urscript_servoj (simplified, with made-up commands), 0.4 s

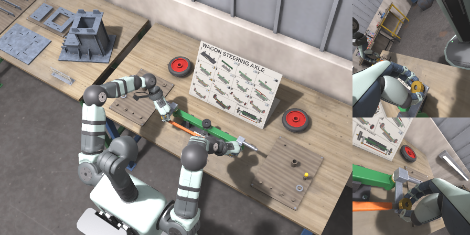R joints 151 -4 23 122 40 -5 50, 485 -181 117, 4 2 -100, 76 -65 2, 20, tips 13 22 104, 20 55 105, 4 54 105, -8 36 47. L joints 135 22 10 89 -20 -62 -102, 487 180 117, 3 1 -100, 39 92 2, 20, tips 13 -21 104, 20 -54 105, 5 -54 105, -8 -36 46. Torso joints 706. Base. Camera -189 -553 1743, 37 36 -86, 55 -83 -11
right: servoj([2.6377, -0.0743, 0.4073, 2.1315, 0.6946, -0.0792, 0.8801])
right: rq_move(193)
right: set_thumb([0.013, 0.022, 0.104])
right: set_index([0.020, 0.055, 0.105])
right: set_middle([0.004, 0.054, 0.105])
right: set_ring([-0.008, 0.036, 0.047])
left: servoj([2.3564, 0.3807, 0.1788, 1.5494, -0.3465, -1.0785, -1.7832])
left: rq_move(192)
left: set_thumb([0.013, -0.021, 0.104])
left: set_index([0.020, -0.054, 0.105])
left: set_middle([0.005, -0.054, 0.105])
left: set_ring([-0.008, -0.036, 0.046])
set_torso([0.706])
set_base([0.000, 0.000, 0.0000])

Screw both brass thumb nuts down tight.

right: servoj([2.4811, -0.2101, 0.4278, 1.7895, 0.9503, -0.6418, 1.3614])
right: rq_move(240)
right: set_thumb([0.015, 0.039, 0.099])
right: set_index([0.019, 0.045, 0.102])
right: set_middle([0.005, 0.046, 0.103])
right: set_ring([-0.008, 0.035, 0.047])
left: servoj([2.2062, 0.1266, 0.1055, 1.2533, -0.6142, -1.5294, -2.2022])
left: rq_move(239)
left: set_thumb([0.013, -0.034, 0.101])
left: set_index([0.019, -0.047, 0.103])
left: set_middle([0.005, -0.049, 0.103])
set_base([0.000, 0.000, 0.0002])
